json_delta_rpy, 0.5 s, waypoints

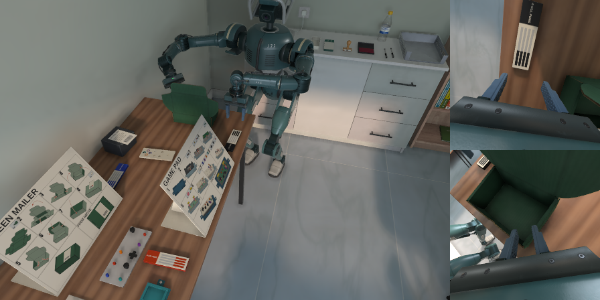R 524 -275 90, 21 57 -80, 91 -41 -6, 29. L 515 74 88, 12 5 -99, 22 -97 -2, 70. Base. Camera 1617 729 1048, -61 -40 -68, -54 84 -1

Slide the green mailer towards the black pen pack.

{"right": {"position": {"x": -21.6, "y": 3.4, "z": -1.7}, "rotation": {"roll": 8.0, "pitch": -4.9, "yaw": 28.7}}, "left": {"position": {"x": 77.9, "y": 31.8, "z": -28.1}, "rotation": {"roll": -2.3, "pitch": 7.1, "yaw": 1.0}}, "base": {"forward": 0.1, "left": 0.0, "turn_left": 0.0}}
